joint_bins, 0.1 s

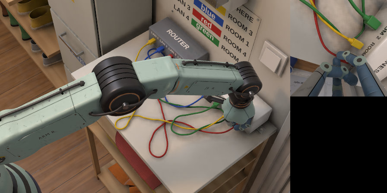R joints 6 59 51 3 58 -20, 687 -59 43, 12 3 -99, 97 22 12, 13, tips 0 28 102, 9 -2 146, -7 -2 146. Torso joints 290. Base. Camera 156 -559 1149, 24 53 -82, 91 -42 0

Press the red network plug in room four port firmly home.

128 128 128 128 128 128 59 128 128 128 128 128 128 127 129 128 128 128 128 128
